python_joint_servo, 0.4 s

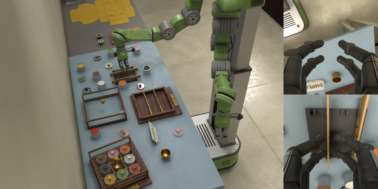R joints 2 9 39 52 135 127 40, 563 -213 70, -1 1 -100, -6 100 1, 16, tips 19 -16 146, 18 16 147, -18 16 147, -18 -16 147. L joints 69 -23 80 57 116 152 -63, 220 561 175, 0 0 -100, 34 94 0, 27, tips 18 22 147, 18 -21 147, -18 -21 147, -18 21 147. Torso joints 824. Base. Camera 732 1426 1408, -12 -70 -70, -97 23 -7
right.servo_j([0.036, 0.164, 0.688, 0.906, 2.364, 2.211, 0.697])
right.gripper.move(0.016)
right.move_thumb(0.019, -0.016, 0.146)
right.move_index(0.018, 0.016, 0.147)
right.move_middle(-0.018, 0.016, 0.147)
right.move_ring(-0.018, -0.016, 0.147)
left.servo_j([1.208, -0.396, 1.395, 0.998, 2.031, 2.657, -1.100])
left.gripper.move(0.027)
left.move_thumb(0.018, 0.022, 0.147)
left.move_index(0.018, -0.021, 0.147)
left.move_middle(-0.018, -0.021, 0.147)
left.move_ring(-0.018, 0.021, 0.147)
torso.move(0.824)
base.move(0.000, 0.000, 0.000)

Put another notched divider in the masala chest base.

right.servo_j([0.050, 0.177, 0.669, 0.907, 2.375, 2.190, 0.735])
right.move_thumb(0.019, -0.016, 0.145)
right.move_ring(-0.018, -0.016, 0.146)
left.servo_j([1.208, -0.397, 1.396, 0.999, 2.030, 2.657, -1.100])
left.move_index(0.018, -0.022, 0.147)
left.move_middle(-0.018, -0.022, 0.147)
left.move_ring(-0.018, 0.022, 0.147)
